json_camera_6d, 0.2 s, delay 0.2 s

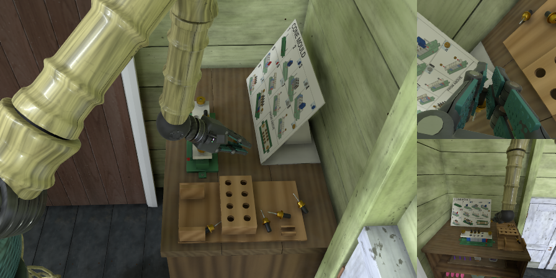R 90 16 1164, 77 24 60, -46 85 25, 11. Base. Camera 1852, 0 -67 -74
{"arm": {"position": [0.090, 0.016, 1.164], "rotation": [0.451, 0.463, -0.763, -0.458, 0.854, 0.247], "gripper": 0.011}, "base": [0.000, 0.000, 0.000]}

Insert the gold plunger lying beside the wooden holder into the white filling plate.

{"arm": {"position": [0.030, -0.038, 1.184], "rotation": [0.439, -0.102, -0.892, 0.008, 0.994, -0.110], "gripper": 0.008}, "base": [0.000, 0.000, 0.000]}
